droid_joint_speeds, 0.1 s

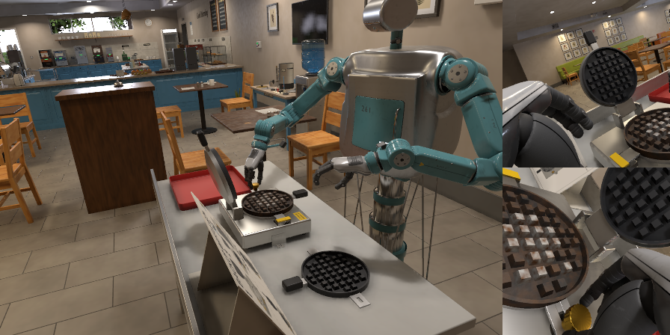R joints 18 48 -28 106 39 -59 17, 468 -288 109, -1 0 -100, 96 27 0, 19, tips 15 23 124, 15 71 125, 6 43 73. L joints 20 38 -33 118 52 -40 17, 442 69 220, 12 -58 -81, -81 42 -42, 56, tips 15 -11 125, 21 -82 126, 4 -83 125. Torso joints 400. Base. Camera 1176 737 652, -53 -77 -35, -81 58 -6

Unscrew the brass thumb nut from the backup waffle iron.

[-0.04, -0.75, 0.08, 0.17, -1.55, -1.23, 1.67, 0.81, 0.000, 0.000, 0.000, 0.000, 0.000, 0.000, 0.002, -0.005, 0.010, -0.01, 0.00, 0.00, 0.00, 0.00, 0.00, 0.00, 0.41, 0.000, 0.000, 0.000, 0.000, 0.000, 0.000, 0.000, 0.000, 0.000, 0.002, 0.000, 0.000, 0.00]
